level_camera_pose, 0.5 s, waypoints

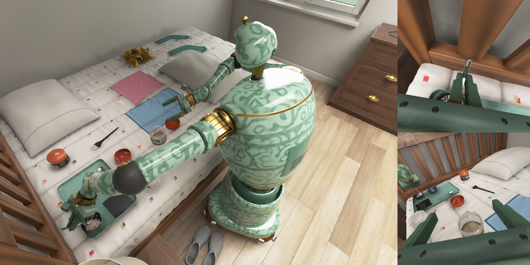R -149 712 744, -90 32 -31, -32 0 95, 110. L -478 827 214, -48 67 -57, -76 0 65, 7. Base. Camera 923, 2 76 65, 100 -2 0
R463678436410532469468500595110 L380707304452567443424500565007 B500500500

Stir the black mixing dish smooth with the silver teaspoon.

L382705302431557455446500584000
